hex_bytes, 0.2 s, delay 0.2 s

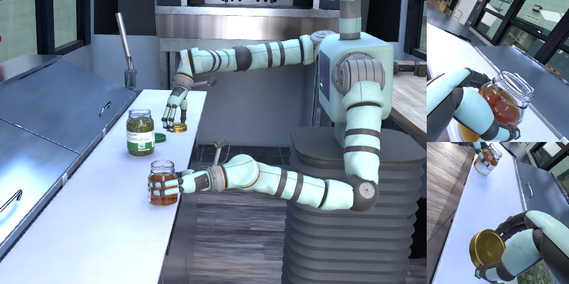R -101 422 1371, -1 100 0, -50 0 -87, 51, tips 13 7 104, 18 71 105, 3 69 105. L -116 457 1043, -92 15 35, 36 0 93, 58, tips 11 -5 104, 17 -75 105, 3 -76 105. Camera 1434, 1 33 95, 100 -2 0

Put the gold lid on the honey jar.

7B273B7677FC7FB67A8D6800800800800800800800800800821A418F56CF80C826754800800800800800800800800800
